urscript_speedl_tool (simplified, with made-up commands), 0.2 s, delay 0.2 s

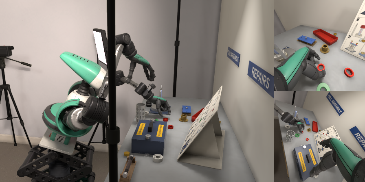R 16 297 1236, 0 100 -1, 86 0 51, 96, tips 15 -12 123, 21 106 124, 4 106 125, -13 107 122, -28 104 102. L 186 586 1524, 33 82 -46, -81 0 -58, 28, tips 15 -17 124, 15 -76 125, 6 -44 74, -10 -40 66, -22 -39 59. Base. Camera 629, 0 28 96, 100 -1 0

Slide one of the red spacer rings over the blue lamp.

right: speedl(in_tool([0.000, 0.000, 0.000, 0.00, 0.00, 0.00]), a=5)
right: rq_move(0)
right: set_thumb([0.000, 0.000, 0.000])
right: set_index([0.000, 0.000, 0.000])
right: set_middle([0.000, 0.000, 0.000])
right: set_ring([0.000, 0.000, 0.000])
right: set_little([0.000, 0.000, 0.000])
left: speedl(in_tool([-0.031, 0.002, 0.043, 0.00, 0.00, 0.00]), a=5)
left: rq_move(184)
left: set_thumb([0.001, -0.009, 0.000])
left: set_index([0.000, 0.008, 0.000])
left: set_middle([0.000, 0.000, 0.000])
left: set_ring([0.000, 0.000, 0.000])
left: set_little([0.000, 0.000, 0.000])
set_base([0.000, 0.000, 0.00])
